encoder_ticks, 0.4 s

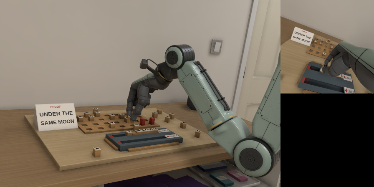R joints -14 4 131 -7 -96 31, 545 124 108, 6 25 -97, 97 -26 0, 5, tips 19 38 148, 22 70 150, 8 54 76, -14 52 68. Torso joints 661. Camera -211 729 398, 75 -62 -22, -61 -78 12
1889,2095,3534,1974,958,2402,5,19,38,148,22,70,150,8,54,76,-14,52,68,661

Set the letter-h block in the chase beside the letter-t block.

1881,2077,3480,2014,1036,2372,0,21,48,146,24,60,147,8,53,76,-14,52,68,661
